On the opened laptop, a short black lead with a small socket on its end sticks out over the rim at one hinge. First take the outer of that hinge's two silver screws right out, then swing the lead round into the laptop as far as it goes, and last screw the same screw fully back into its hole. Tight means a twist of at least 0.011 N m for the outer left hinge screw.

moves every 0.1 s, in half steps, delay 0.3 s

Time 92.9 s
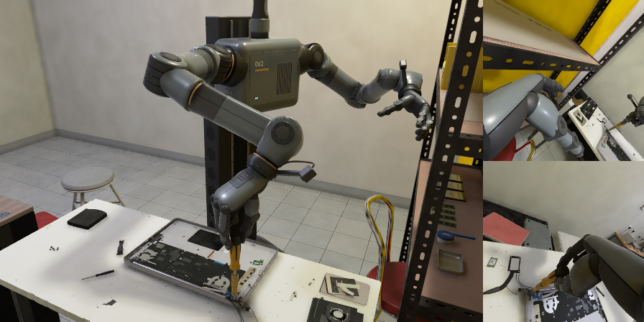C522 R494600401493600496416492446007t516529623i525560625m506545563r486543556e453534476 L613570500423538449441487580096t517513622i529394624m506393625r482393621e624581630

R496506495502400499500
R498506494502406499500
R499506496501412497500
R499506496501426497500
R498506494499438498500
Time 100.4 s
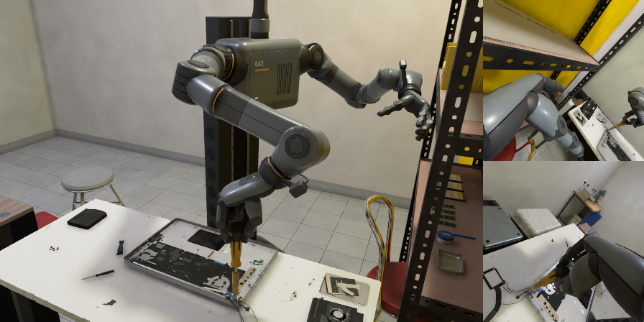C522 R495599404493600502401492515007t516529623i525560625m506545563r486543556e472539471 L613570501423538449441487580096t517513622i529394624m506393625r482393621e624580630

R500494500
hold
R500498500
hold
hold
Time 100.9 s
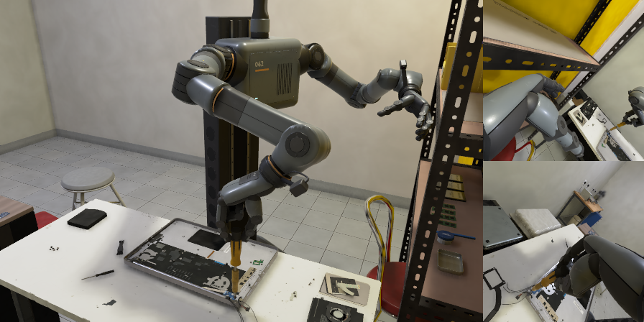C522 R495598403493600502401492515007t516529623i525560625m506545563r486543556e472538471 L613570500423538449441487580096t517513622i529394624m506393625r482393621e624580630

R499498498
hold
R501500496
R501502496
R501502497
R499504498
R500504500
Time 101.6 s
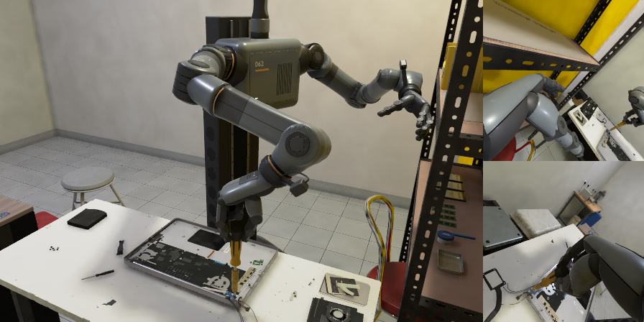C522 R495598403493600502401492515007t516529623i525560625m506545563r486543556e473538471 L613570500423538449441487580096t517513622i529394624m506393625r482393621e624580630

R500504500
hold
hold
hold
hold
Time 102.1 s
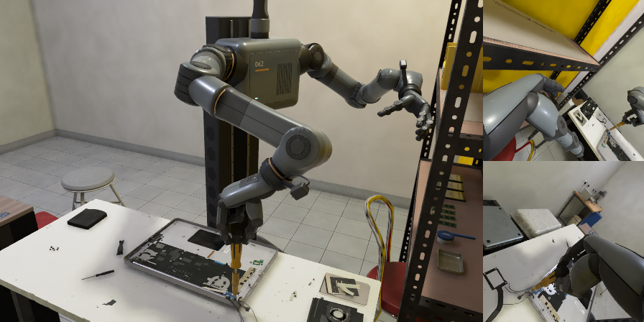C522 R495599402493600502401492515007t516529623i525560625m506545563r486543556e474539471 L613570500423538449441487580096t517513622i529394624m506393625r482393621e624580630

R500500500
R500504500
hold
R498504501
R498506501
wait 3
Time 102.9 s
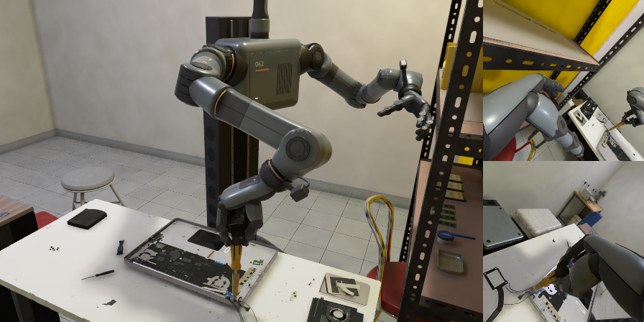C522 R495600402493600502401492515007t516529623i525560625m506545563r486543556e474539471 L613570500423538449441487580096t517513622i529394624m506393625r482393621e624580630

R498504501500476500500
R496504501500448500500
R492504503502422499500
R492504501502406499500
R491506499502400499500e406464533
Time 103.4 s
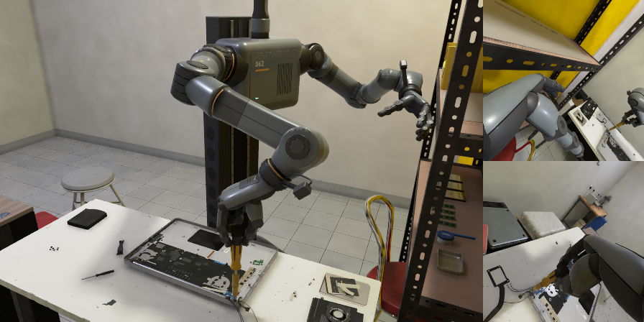C522 R495600402492600500400492503007t516529623i525560625m506545563r486543556e471539471 L613570500423538449441487580096t517513622i529394624m506393625r482393621e624580630

R493506498502400499500e410464540
R495506498502398499500
R496506495501398497500
R496506495501398497500
R496506495502398499500
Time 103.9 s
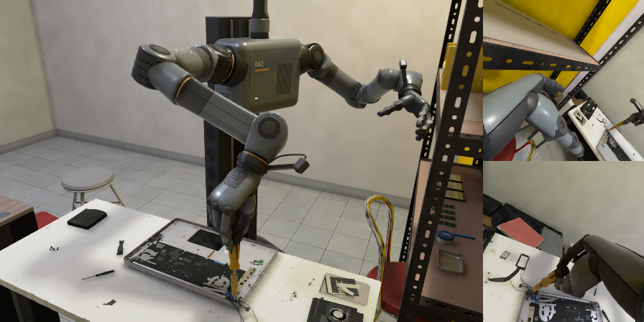C522 R493600401494600495434492425007t516529623i525560625m506545563r486543556e448531479 L613570500423538449441487580096t517513622i529394624m506393625r482393621e624581630

R498506494502404499500
R500506494501412497500
R501506496499426498500
R499506496499440498500
R498506494500448500500
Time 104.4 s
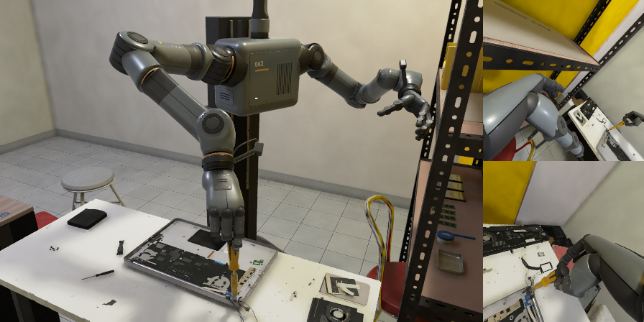C522 R493600399500600493520493402007t516529623i525560625m506545563r486543556e432524490 L613570501423538449441487580096t517513622i529394624m506393625r482393621e624580630

R498506494500450500500
R501506496500450500500
R504506499500450500500
R504506499503450501500e527512475
R504506501503448501500
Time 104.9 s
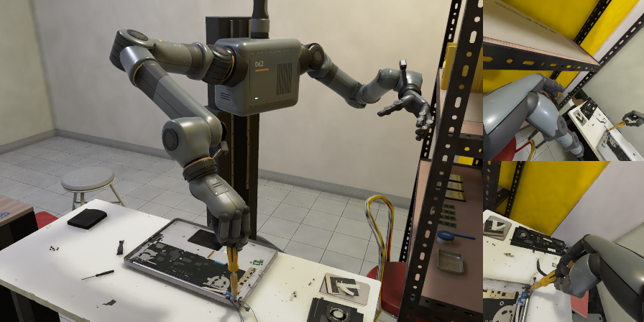C522 R493600397504600494568492427007t516529623i525560625m506545563r486543556e432523490 L613570500423538449441487580096t517513622i529394624m506393625r482393621e624580630

R507504502502446499500
R505504502502450499500
R504504501500460500500
R503504501500476500500
hold
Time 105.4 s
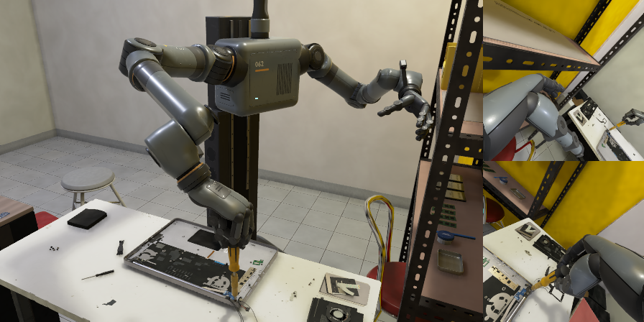C522 R495599397507600497594492466007t516529623i525560625m506545563r486543556e439527484 L613570500423538449441487580096t517513622i529394624m506393625r482393621e624581630

hold
hold
hold
hold
hold
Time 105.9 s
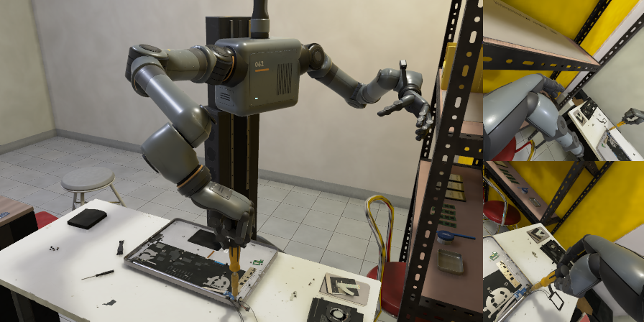C522 R495599398507600497598492480007t516529623i525560625m506545563r486543556e443531481 L613570500423538449441487580096t517513622i529394624m506393625r482393621e624581630

R500498500
R500492500500502500500
R497492499500518500500
R496494501500534500500
R494494502500548500500
R494494502498558501500
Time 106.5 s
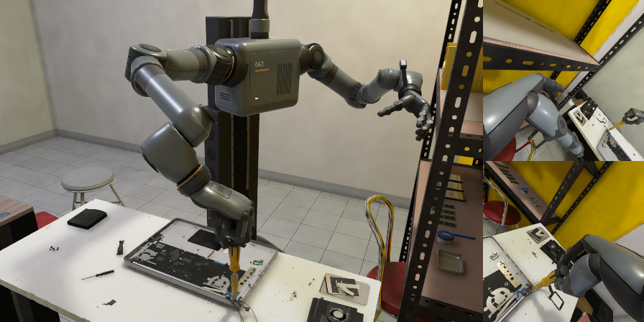C522 R495599398507600498598492480007t516529623i525560625m506545563r486543556e443530482 L613570500423538449441487580096t517513622i529394624m506393625r482393621e624581630

R494498502498558501500
R499498503500554500500
R499500504500552500500
R501500504499552498500
R501500504499552498500
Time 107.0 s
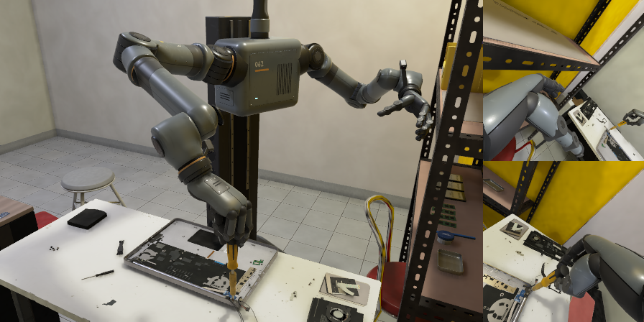C522 R493598397505600494579493439007t516529623i525560625m506545563r486543556e434524489 L613570500423538449441487580096t517513622i529394624m506393625r482393621e624581630

R499500504500558500500
R499500504500564500500
R501498502498570501500
R501498504498582501500e524508477
R502498506498596501500
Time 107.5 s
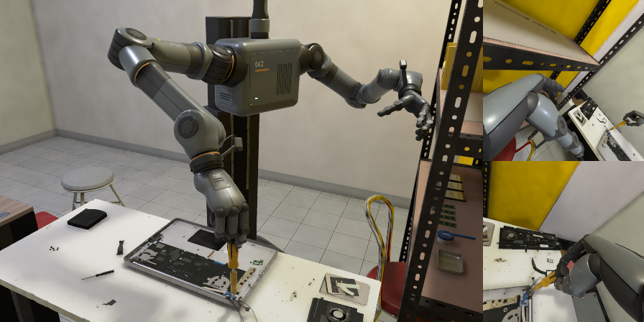C522 R493598399502600494540493408007t516529623i525560625m506545563r486543556e431522492 L613570500423538449441487580096t517513622i529394624m506393625r482393621e624581630

R501498504498604501500
R504500505501604502500
R506498504501604502500e585528447
R506498504501606502500
R508498504501606502500
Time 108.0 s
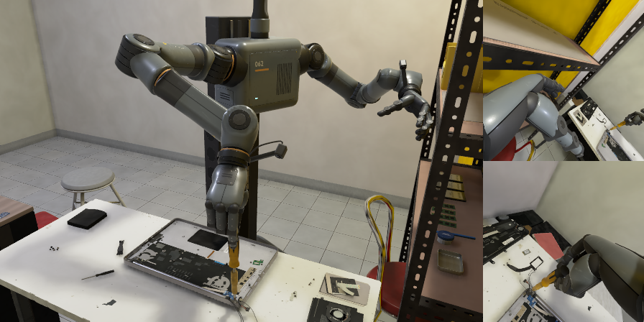C522 R493598400497600493461492408007t516529623i525560625m506545563r486543556e438526485 L613570500423538449441487580096t517513622i529394624m506393625r482393621e624580630

R508500504501602502500e602532466
R508500504501588502500
R507498502501570502500
R503500501503540501500
R501500502502514499500
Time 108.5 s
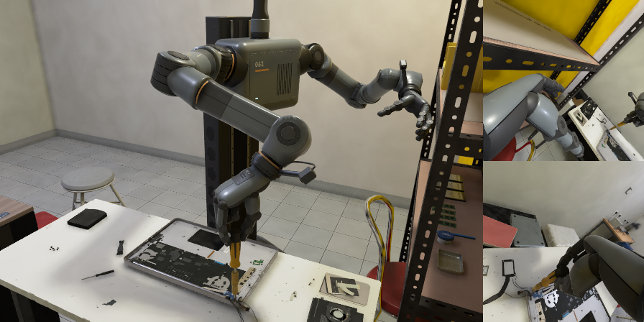C522 R494598402493600499402493482007t516529623i525560625m506545563r486543556e463534473 L613570500423538449441487580096t517513622i529394624m506393625r482393621e624581630

R499498503500502500500
R498498501
hold
hold
R502500499
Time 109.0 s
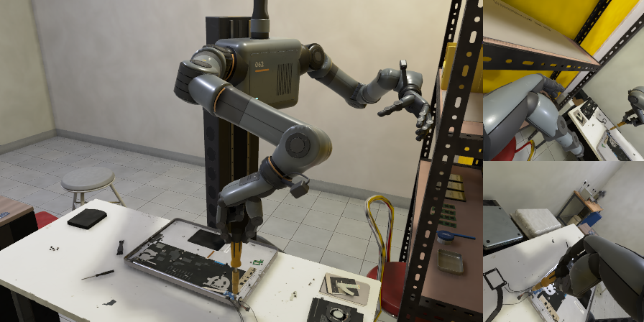C522 R495598402493600502401492515007t516529623i525560625m506545563r486543556e473538471 L613570500423538449441487580096t517513622i529394624m506393625r482393621e624581630

R502502499
R500502500
R500504500
R500504500
hold
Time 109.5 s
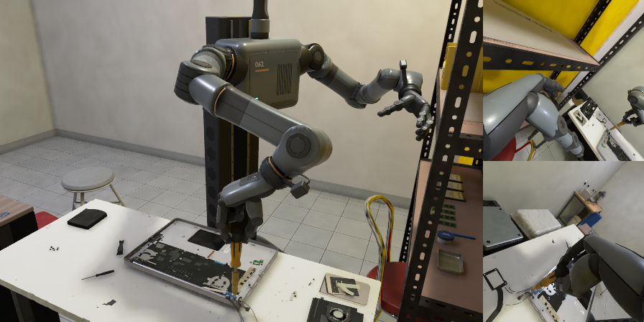C522 R495598402492600502401492515007t516529623i525560625m506545563r486543556e474538471 L613570500423538449441487580096t517513622i529394624m506393625r482393621e624581630

hold
R501500502
hold
Rt506517495
hold
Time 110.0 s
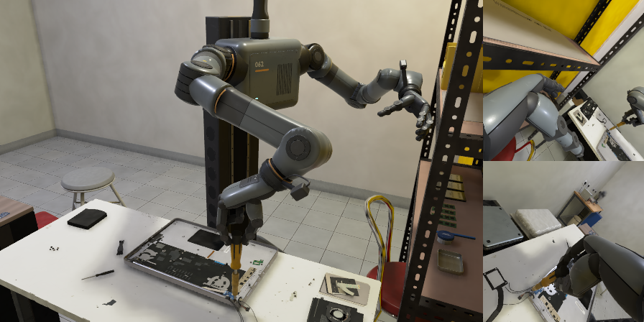C522 R495599402492600502401492515007t516529623i525560625m506545563r486543556e474539471 L613570500423538449441487580096t517513622i529394624m506393625r482393621e624581630

hold
hold
R500500500
R500502500
R500504500
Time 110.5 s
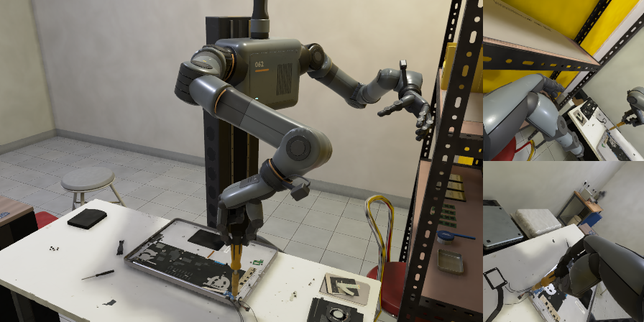C522 R496599402492600502401492515007t518529623i525560625m506545563r486543556e474539471 L613570500423538449441487580096t517513622i529394624m506393625r482393621e624581630

R498504501t503518495
R498506501
hold
hold
R500502500
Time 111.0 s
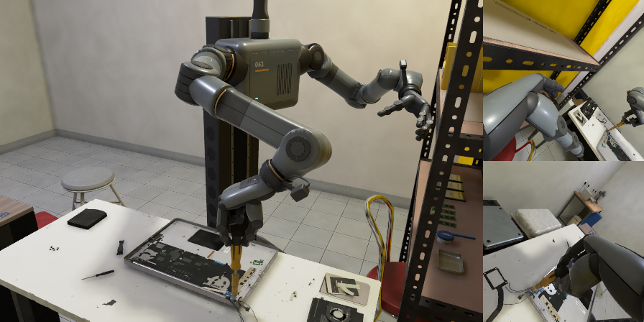C522 R495600402492600502401492515007t517529623i525560625m506545563r486543556e474539471 L613570500423538449441487580096t517513622i529394624m506393625r482393621e624581630

R500498500
R500498500
R500496500
hold
R500496500
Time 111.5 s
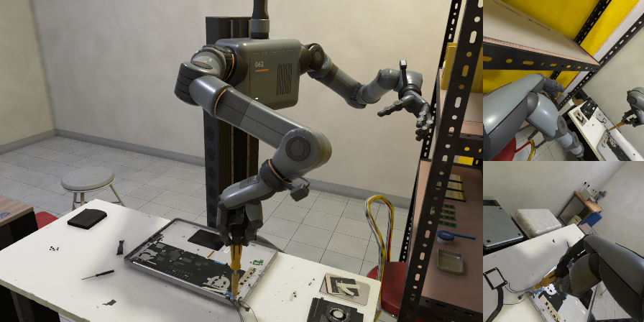C522 R495600402492600502401492515007t517528623i525560625m506545563r486543556e474539471 L613570500423538449441487580096t517513622i529394624m506393625r482393621e624581630

hold
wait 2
R501498502
hold
R501498502
R501500502
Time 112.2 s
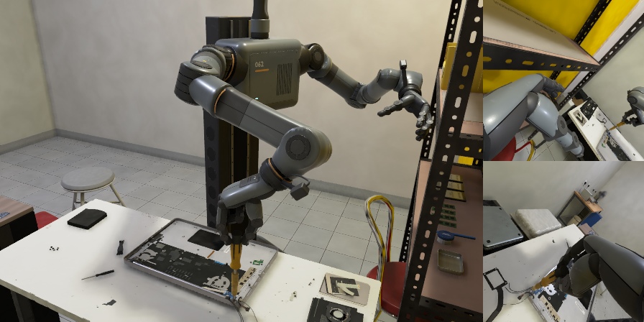C522 R495599402492600502401492515007t517528623i525560625m506545563r486543556e474539471 L613570500423538449441487580096t517513622i529394624m506393625r482393621e624581630

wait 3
R503498501
hold
R503500501
Rt503518495
hold
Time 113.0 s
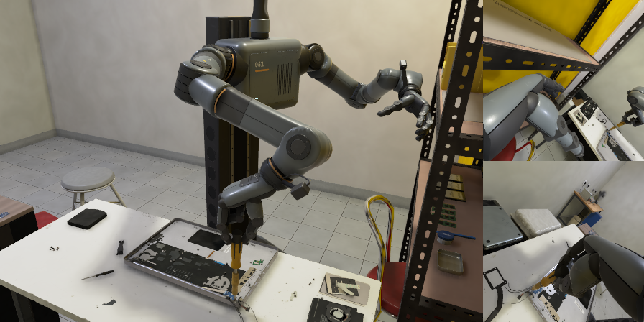C522 R496599403492600502401492515007t517528623i525560625m506545563r486543556e474539471 L613570500423538449441487580096t517513622i529394624m506393625r482393621e624581630

hold
hold
hold
hold
R498502501
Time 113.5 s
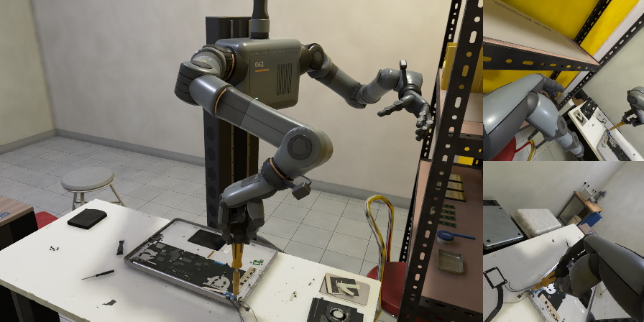C522 R496599403492600502401492515007t516529623i525560625m506545563r486543556e474539471 L613570500423538449441487580096t517513622i529394624m506393625r482393621e624581630

R498504501
R500504500
R500504500
hold
hold
hold
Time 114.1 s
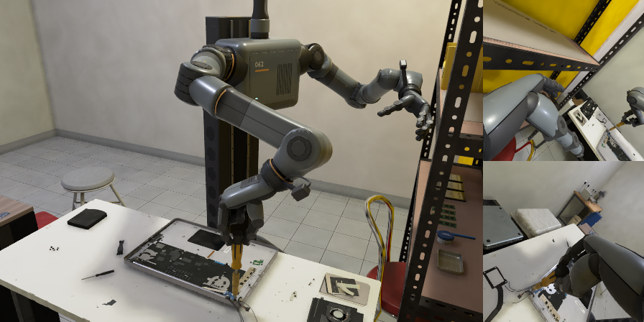C522 R496600403492600502401492515007t516529623i525560625m506545563r486543556e474539471 L613570500423538449441487580096t517513622i529394624m506393625r482393621e624581630

R499500498
R499498498
hold
R500496500
R500496500
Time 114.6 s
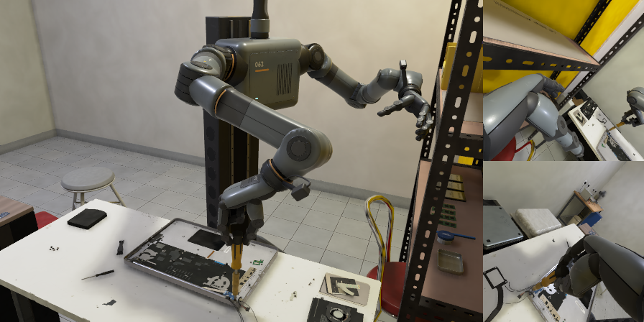C522 R496600403492600502401492515007t516529623i525560625m506545563r486543556e474539471 L613570500423538449441487580096t517513622i529394624m506393625r482393621e624581630

hold
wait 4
R499500498
R499502498e503494501
R500504500
R501504502
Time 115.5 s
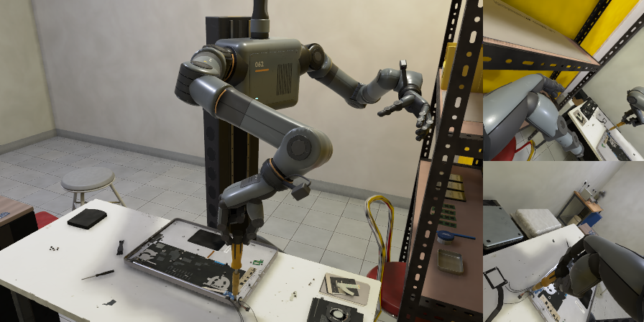C522 R496599402492600502401492515007t516529623i525560625m506545563r486543556e474539471 L613570500423538449441487580096t517513622i529394624m506393625r482393621e624581630

hold
R500504500
hold
hold
hold
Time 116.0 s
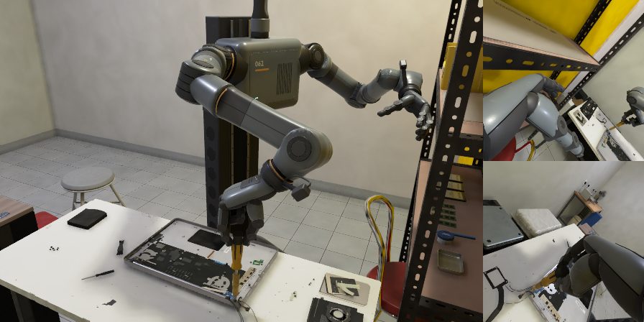C522 R496600402492600502401492515007t516529623i525560625m506545563r486543556e474538471 L613570500423538449441487580096t517513622i529394624m506393625r482393621e624580630

R500502500
R498498501
hold
R499496503
hold
R500496500
hold
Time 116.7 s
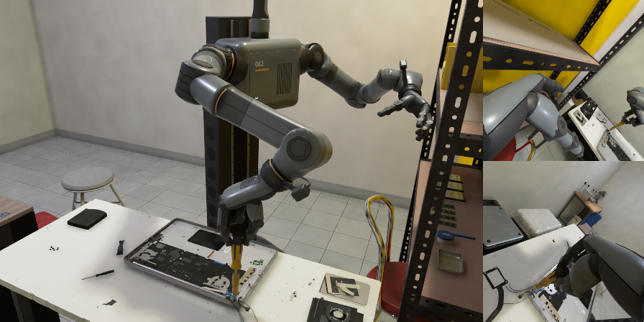C522 R496600402492600502401492515007t516529623i525560625m506545563r486543556e474538471 L613570500423538449441487580096t517513622i529394624m506393625r482393621e624580630

R500498500
hold
hold
R500500500
hold
R500504500
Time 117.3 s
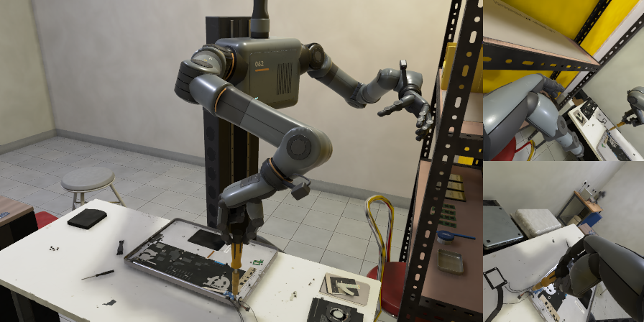C522 R496599402492600502401492515007t516529623i525560625m506545563r486543556e474538471 L613570500423538449441487580096t517513622i529394624m506393625r482393621e624580630

R500504500
R500504500
R500504500
Rt505519494i499483493
hold
hold
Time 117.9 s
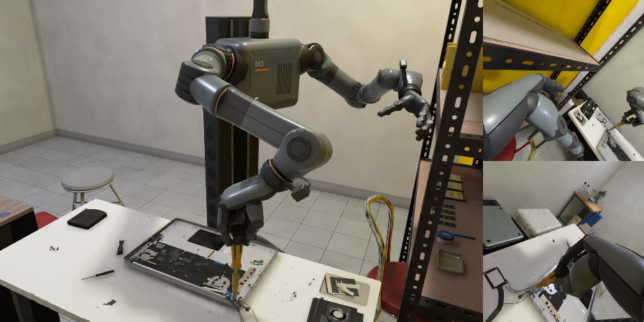C522 R496600402492600502401492515007t516529623i525560625m506545563r486543556e474538471 L613570500423538449441487580096t517513622i529394624m506393625r482393621e624580630

hold
R499504503500476500500
R496504501500446500500
R491504503501422497500
R490504501501408497500
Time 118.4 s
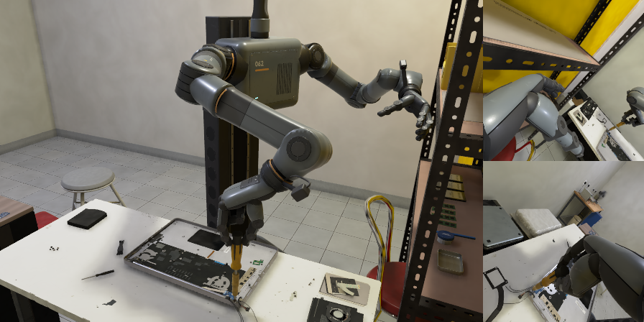C522 R496600402492600502401492513007t516529623i525560625m506545563r486543556e474538471 L613570500423538449441487580096t517513622i529394624m506393625r482393621e624580630

R489504500502400499500e406464533
R493506498502398499500e412464540
R495506498502398499500
R495506498501398497500
R494506496501398497500
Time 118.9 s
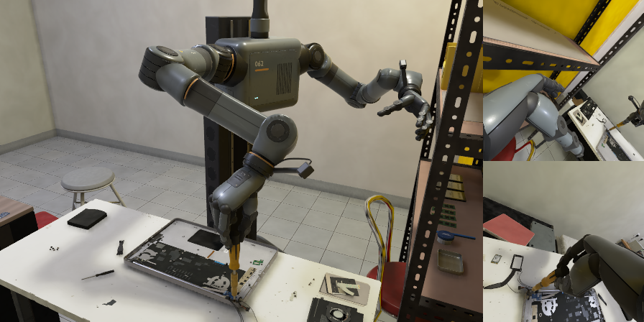C522 R493600401493600496422492438007t516529623i525560625m506545563r486543556e453531476 L613570500423538449441487580096t517513622i529394624m506393625r482393621e624580630

R496506495502400499500
R498506494502406499500
R498506494501412497500
R498506494501424497500
R498506494499440498500
